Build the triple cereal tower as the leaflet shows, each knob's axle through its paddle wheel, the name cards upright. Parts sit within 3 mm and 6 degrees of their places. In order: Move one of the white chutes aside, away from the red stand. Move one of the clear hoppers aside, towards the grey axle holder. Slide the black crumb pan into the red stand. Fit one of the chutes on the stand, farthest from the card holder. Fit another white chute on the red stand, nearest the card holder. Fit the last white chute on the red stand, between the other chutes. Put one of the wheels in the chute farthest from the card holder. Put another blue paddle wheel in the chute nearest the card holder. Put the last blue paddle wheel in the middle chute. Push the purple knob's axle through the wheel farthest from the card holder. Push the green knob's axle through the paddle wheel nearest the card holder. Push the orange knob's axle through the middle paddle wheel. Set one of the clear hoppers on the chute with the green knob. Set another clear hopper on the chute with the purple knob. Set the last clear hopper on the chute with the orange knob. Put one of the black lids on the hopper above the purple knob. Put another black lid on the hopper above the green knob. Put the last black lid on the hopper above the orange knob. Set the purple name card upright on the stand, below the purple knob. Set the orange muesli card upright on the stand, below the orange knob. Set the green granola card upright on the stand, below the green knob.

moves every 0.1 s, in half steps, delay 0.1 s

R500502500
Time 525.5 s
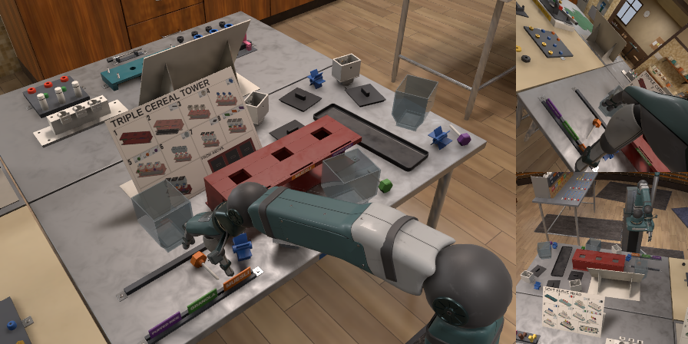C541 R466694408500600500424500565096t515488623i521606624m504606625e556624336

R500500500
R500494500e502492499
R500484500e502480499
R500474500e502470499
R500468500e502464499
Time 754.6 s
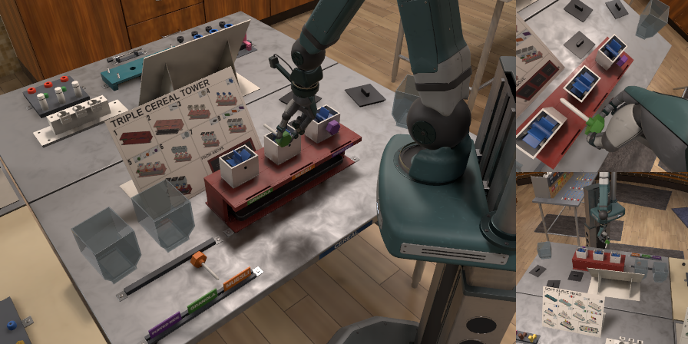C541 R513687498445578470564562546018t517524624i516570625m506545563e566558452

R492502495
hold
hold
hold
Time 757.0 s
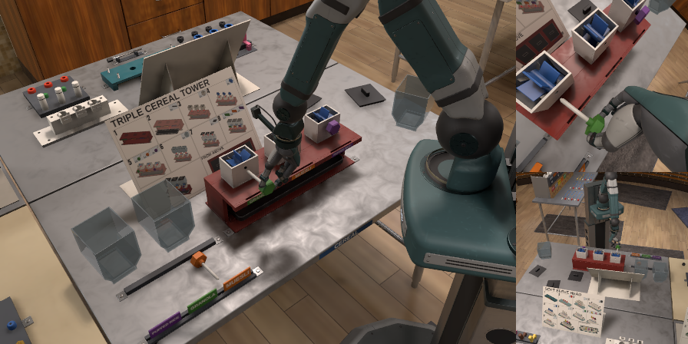C541 R498708474446578468562563547018t516524624i516570625m506545563e546571456

hold
hold
hold
R499498496
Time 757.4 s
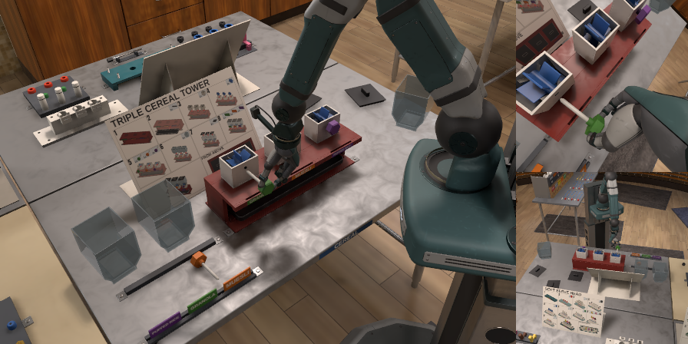C541 R498708475446578468562563546018t516524624i516570625m506545563e546571456

R497496497
R494498502
R493500505
R494502507
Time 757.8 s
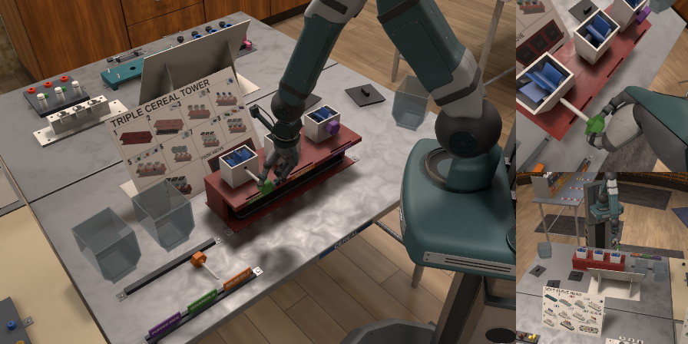C541 R497707475446578468562563546018t516524624i516570625m506545563e546571455

R494502507
hold
hold
hold
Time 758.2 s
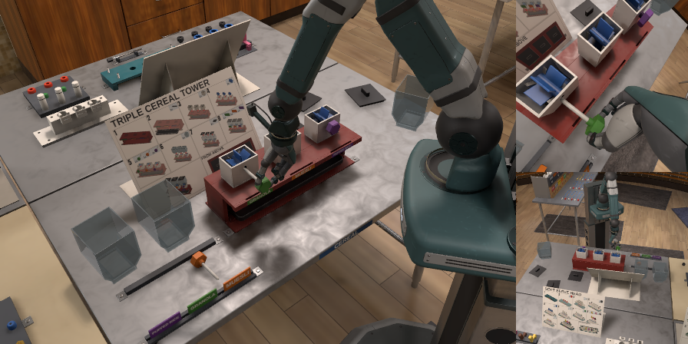C541 R495707477446578468562563547018t516524624i516570625m506545563e545572456

hold
R496502506
R492502512
R487502517500500500500
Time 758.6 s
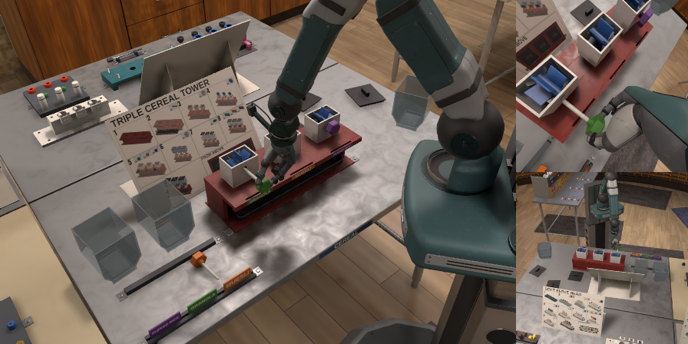C541 R495707477446578468562563547018t516524624i516570625m506545563e545572457

R485502523
R481502524500500500500
R476500528
R476502528
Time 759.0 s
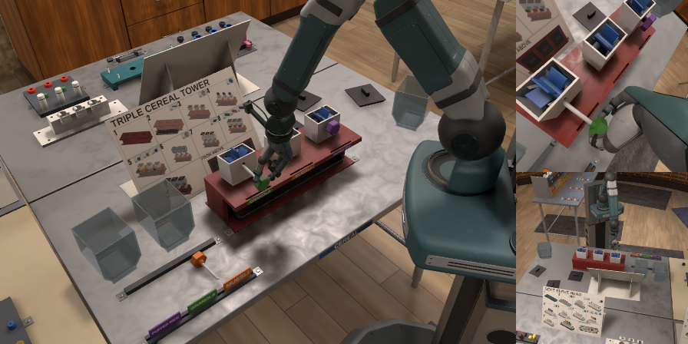C541 R493707480446578468563562547018t512525624i516570625m506545563e544574459

R483502523t502511497i501491497
R485500518i500495499
R491500510t499490504i498510504m500498512
Rt499497502i499503502m500498509
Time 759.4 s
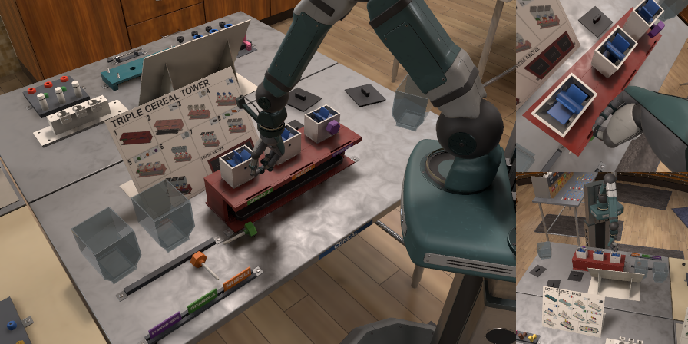C541 R489708487446578468563562547000t517541620i518553621m506545563e542576461

R502498493t499489503i498510503m500499505
Rt499493502i499506502m500500502
Rm500500502
Rt500496501i500504501
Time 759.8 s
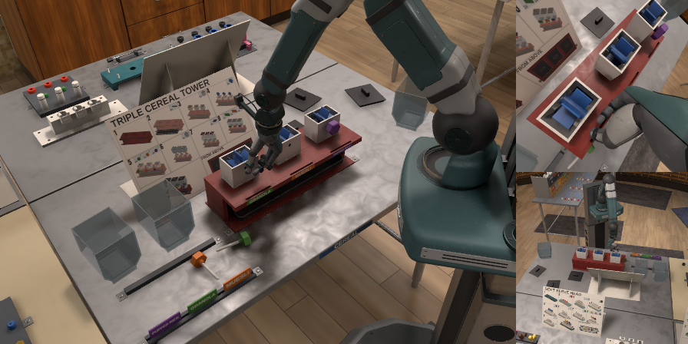C541 R488708488446578468563563546006t515532624i516562625m507543571e543575460

R504498488504492499500t500487500i500513500m500500502
R507500489503482497500
R511500483505466496500
R516498475505454496500
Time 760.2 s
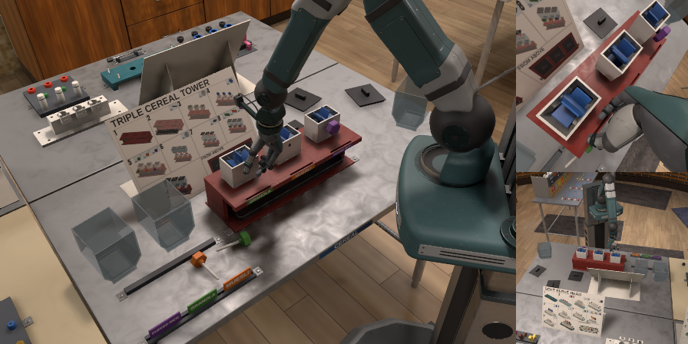C541 R488708488448578464560563550023t515521624i516574625m507543574e544574460

R521496469505444496500
R522496466505438496500
R520496467505436496500
R516498468505434496500
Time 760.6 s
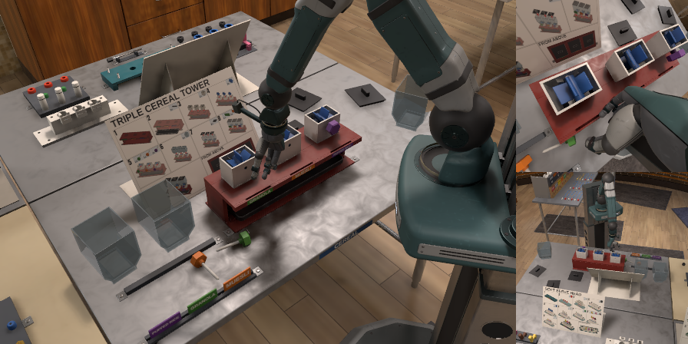C541 R493707483466579449538561569028t515517624i516577625m507543574e545572458

R515498471505434496500
R512498474505434496500
R507500478503436497500
R504502482502436495500
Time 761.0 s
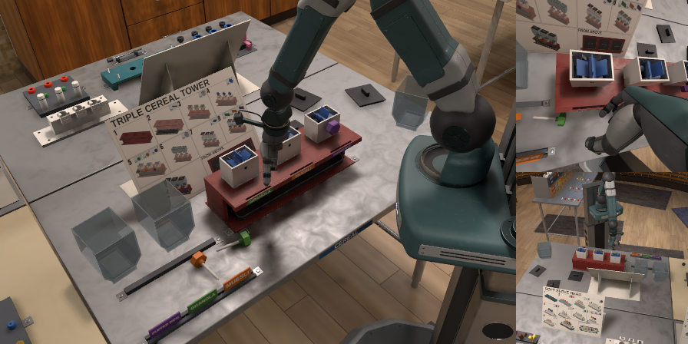C541 R497706477493580440503560580028t515517624i516577625m507543574e546571457

R501502485502434495500
R500502487503434497500
R498502490503434497500
R498502490501434497500
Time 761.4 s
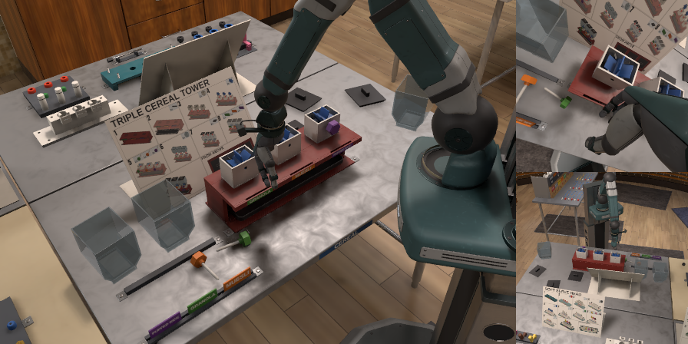C541 R499706474522580444468560574028t515517624i516577625m507543574e544573457

R495502491501434497500
R495504491500436496500
R497504492500436496500
R499504492499434498500
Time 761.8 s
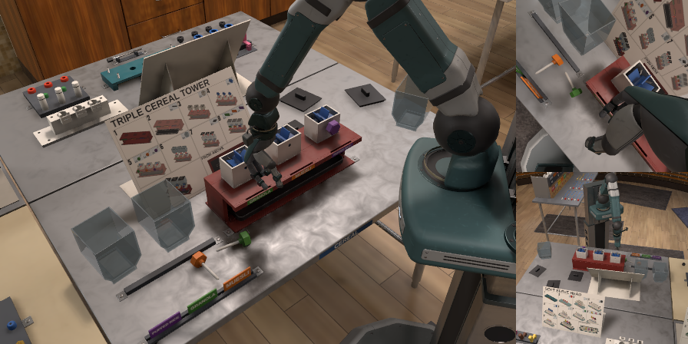C541 R499706473546580460439560551028t515517624i516577625m507543574e541575457

R499504492499434498500
R497504492499434498500
R497504492499434498500
R501504491499434498500
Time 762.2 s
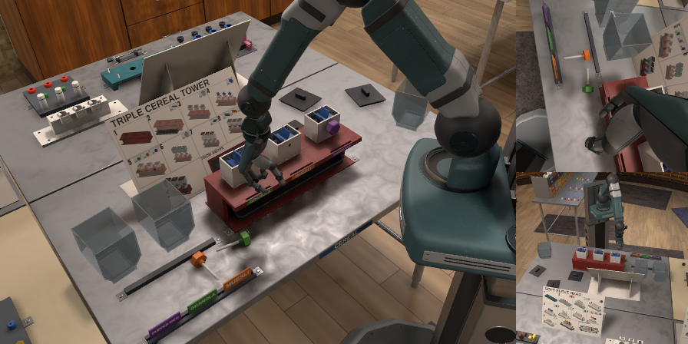C541 R499707473560579485423562518028t515517624i516577625m507543574e539576456

R503504490499436498500
R501502491497436499500
R501502491497434499500
R501502491497434499500
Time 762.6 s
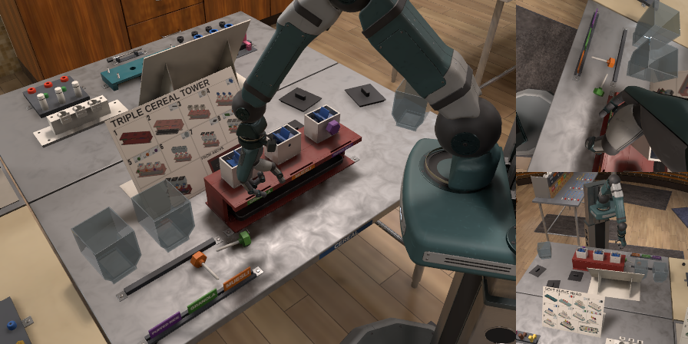C541 R499707472561578512424562481028t515517624i516577625m507543574e537577454

R502502493497440499500
R502502495497448499500
R503502497497460499500
R503502497499472498500
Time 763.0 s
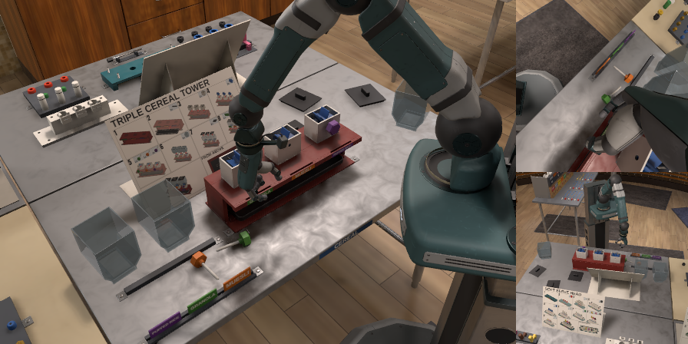C541 R498707472551578535440562450028t515517624i516577625m507543574e536577452

R501502497499484498500
hold
R501502502
hold
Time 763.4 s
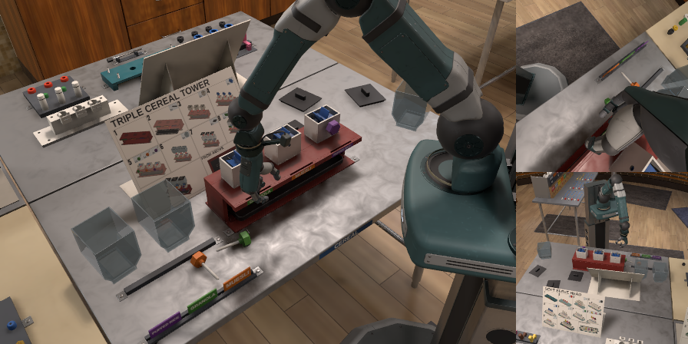C541 R498707471547578541448562441028t515517624i516577625m507543574e535578452

hold
B506500505
B520500516
B535501526
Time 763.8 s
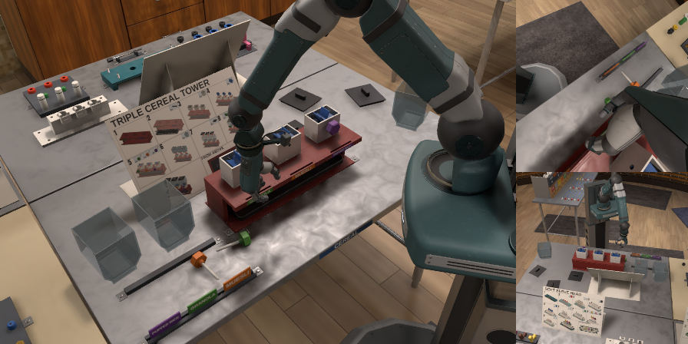C541 R498707471547578542448562441028t515517624i516577625m507543574e534578452

R492504496 B542501527
B537500523
B522500511
hold
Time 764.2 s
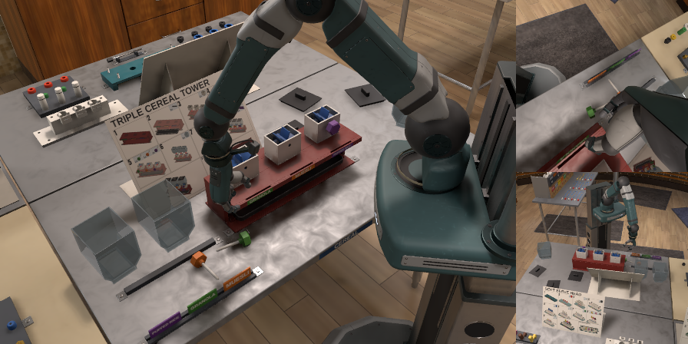C541 R478708465543578545454562437028t515517624i516577625m507543574e518578448

R517492481
hold
R508496482
hold
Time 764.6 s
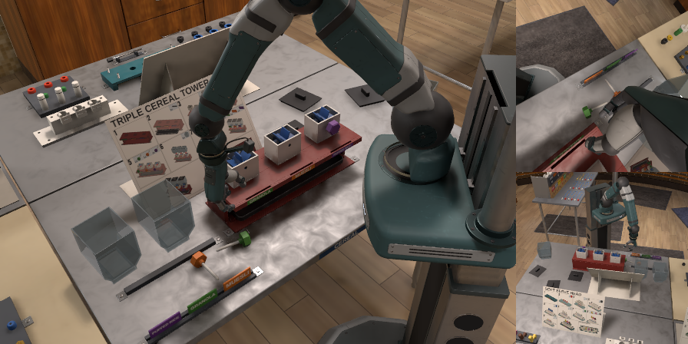C541 R478707464543579544453561436028t515517624i516577625m507543574e518576446

hold
hold
hold
hold
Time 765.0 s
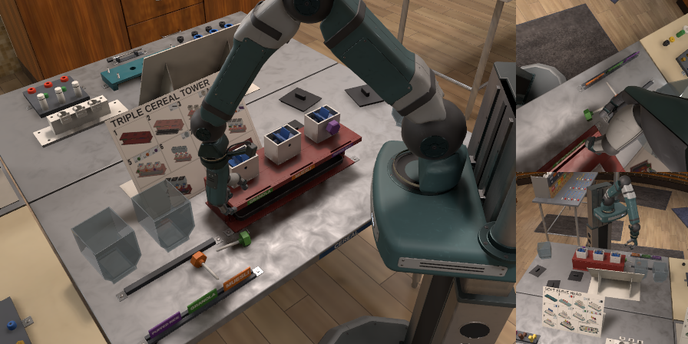C541 R479707462543578546454562437028t515517624i516577625m507543574e517578448

hold
R506502493500490500500
R510502486500478500500
R515504477500464500500
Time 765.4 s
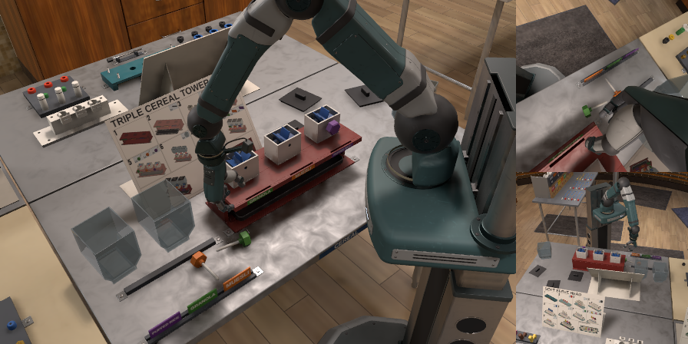C541 R477708466542579545456561435028t515517624i516577625m507543574e517577447

R521506471500454500500
R521510475500444500500
R517514487497438499500
R516518496497436497500
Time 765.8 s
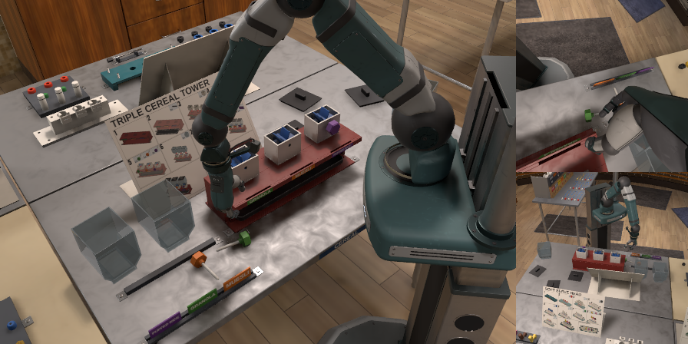C541 R479709462526580554478560423028t515517624i516577625m507543574e518576444

R513518500497436497500
R513522500496436500500
R515524499496440500500
R513524500495450498500
